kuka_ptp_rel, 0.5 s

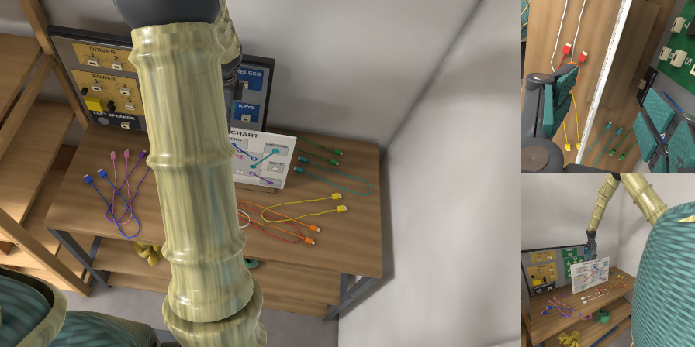R joints 141 -2 -13 106 15 -38 -93, 722 -323 1100, -1 0 -100, 95 -32 -1, 72. Torso joints 760. Camera 33 -214 1954, 49 -17 -85, -21 -98 8

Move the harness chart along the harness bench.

PTP_REL {A1 -3.10, A2 1.44, A3 1.42, A4 1.79, A5 0.24, A6 6.20, A7 0.10}
GRIP(50.0)
